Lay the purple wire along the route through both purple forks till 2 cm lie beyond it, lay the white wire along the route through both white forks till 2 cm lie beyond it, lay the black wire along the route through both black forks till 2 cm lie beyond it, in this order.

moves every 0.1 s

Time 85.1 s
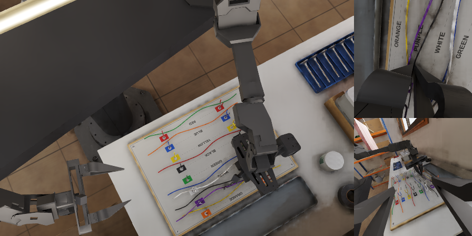C572 R471681273591528529532493406066 L542719277495597478449516585002

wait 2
L503497498
L501486497497498500500
L499474496495498500500
L496468498495497500500
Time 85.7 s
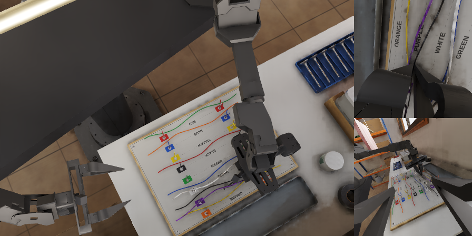C572 R471681273591528529532493406066 L542719277495597478448516584002

L494465501495497500500
L493461502494496501500
L492458502493496501500
L496453501492497502500
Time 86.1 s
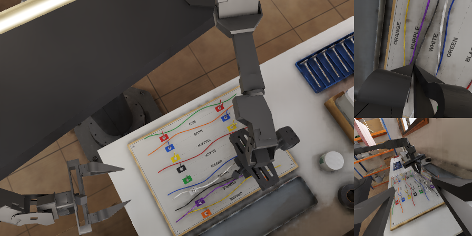C572 R471681273591528529532493406066 L541715280495597477444516581002

L500448500491499503500
L502441500491500505500
L505436501490500506500
L507434502490499506500
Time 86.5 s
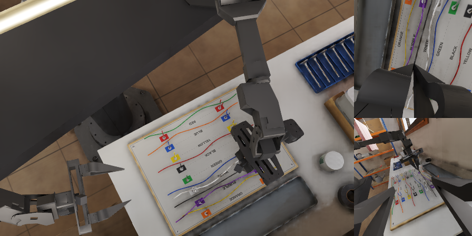C572 R471681273591528529532493406066 L540705281489595472444517581002

L506435501489499506500
L504438498489499505500
L503443496489500503500
L502453495
